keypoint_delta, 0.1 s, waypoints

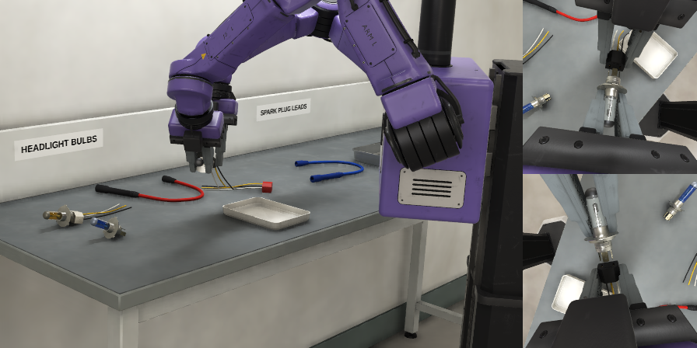R -88 410 1710, -3 97 -25, -99 0 13, 29. L -99 400 1631, 7 84 54, 99 0 -14, 19. Base. Camera 557, 1 25 97, 100 -4 0

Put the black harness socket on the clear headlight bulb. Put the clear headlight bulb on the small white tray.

R498495486472501505530501497 L500500502481500502519501497 B500500500
